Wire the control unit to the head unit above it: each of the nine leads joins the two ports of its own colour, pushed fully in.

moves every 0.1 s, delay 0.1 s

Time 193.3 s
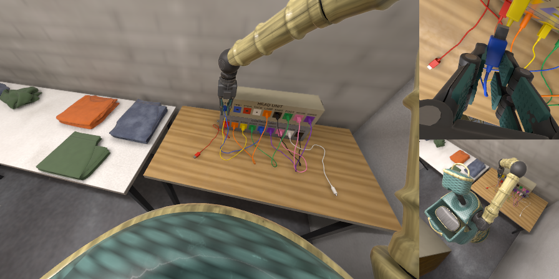C549 R522617401500600502600500491017e576492319

R535531516500510499500e510518512
R519529522500506499500e502522517
R507518517
R503507508
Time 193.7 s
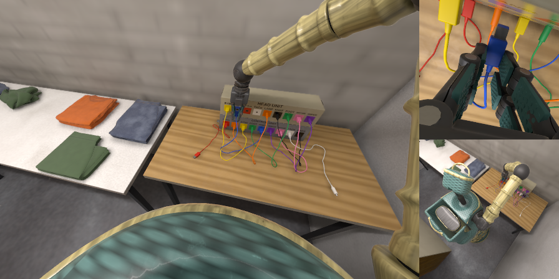C549 R535629405500600501597500478017e582497320

R501501502
hold
hold
hold
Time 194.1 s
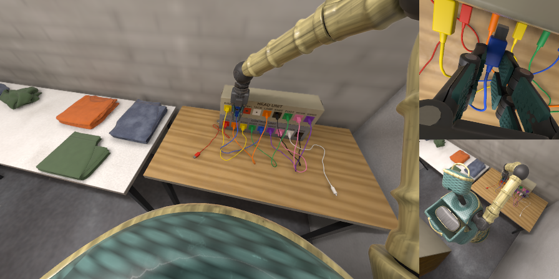C549 R536630407501600502597500478017e582499322

hold
R499499499
hold
hold
